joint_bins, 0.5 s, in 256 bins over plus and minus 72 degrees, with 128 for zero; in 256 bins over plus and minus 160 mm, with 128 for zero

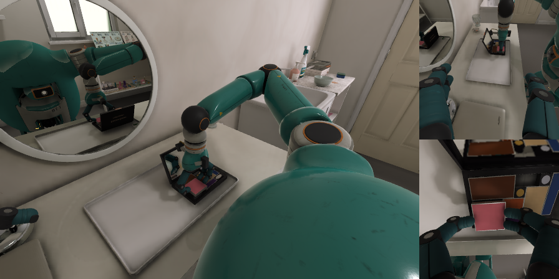R joints 117 80 -85 137 -86 78 -3, 374 -188 811, 0 0 -100, -8 -100 0, 46, tips 0 -32 130, 12 31 131, -12 31 131. L joints 67 67 11 116 -59 88 -116, 429 169 1055, 7 -84 -54, -100 -3 -8, 126, tips 0 75 145, 12 -74 147, -12 -74 147. Torso joints 345. Base. Camera 84 161 1266, 49 -70 -52, -80 -59 4

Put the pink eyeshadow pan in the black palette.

128 125 127 127 128 130 131 63 128 128 128 128 128 128 128 128 128 128 128 128 128 128 128 128 255 128 128 128 128 128 128 128 128 128 128 128 128 128
